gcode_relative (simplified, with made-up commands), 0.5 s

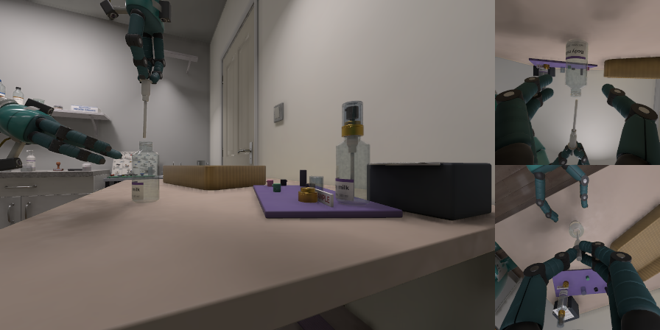R 609 -26 1101, 7 1 -100, 92 -39 6, 2, tips 0 -8 144, 12 10 146, -12 11 147. L 624 41 945, -8 -92 -38, 100 -9 2, 75, tips 0 47 146, 12 -45 147, -12 -45 147. Base. Head -25 0. Camera 170 -38 922, 90 -43 0, -43 -90 0

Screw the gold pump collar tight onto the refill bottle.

T1 G91 G1 X0.0 Y0.4 Z0.4 A0.0 B0.0 C0.0 S0.0
T2 G91 G1 X0.4 Y-7.3 Z-5.5 A-0.5 B0.5 C0.2 S75.0
